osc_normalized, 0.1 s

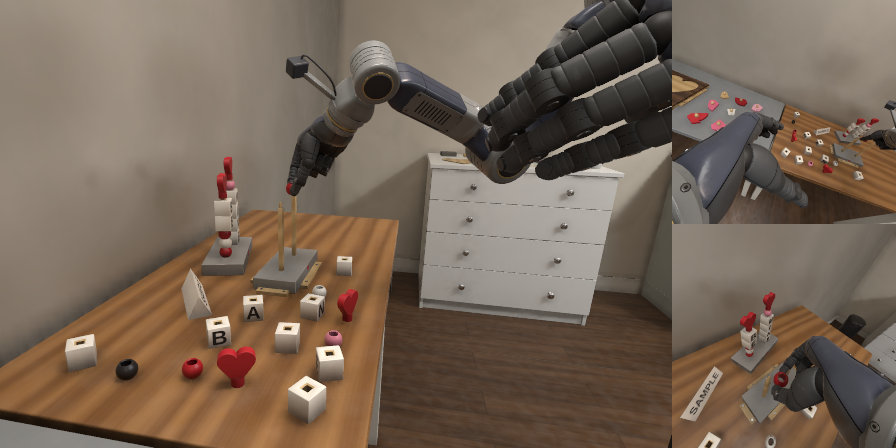R 591 -305 185, 39 5 -92, 12 -99 0, 10, tips 16 29 124, 15 64 125, 7 45 63, -10 41 57, -22 41 52. L 445 160 320, 8 -80 -59, -99 -15 6, 96, tips 15 12 123, 21 -106 124, 4 -106 125, -13 -107 122, -28 -104 102. Base. Camera 644 400 321, -17 -94 -28, -98 17 2

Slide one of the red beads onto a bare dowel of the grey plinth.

[0.036, -0.011, 0.007, 0.002, -0.002, 0.015, 1.00, 0.000, 0.000, 0.000, 0.000, 0.000, 0.000, 0.000, 0.000, 0.000, -0.006, 0.009, -0.009, 0.000, 0.000, 0.000, 0.002, -0.002, 0.000, 0.000, 0.000, 0.000, -1.00, 0.000, 0.000, 0.000, 0.000, 0.000, 0.000, 0.000, 0.000, 0.000, 0.000, 0.000, 0.000, 0.000, 0.000, 0.000, 0.000, 0.000, 0.000]
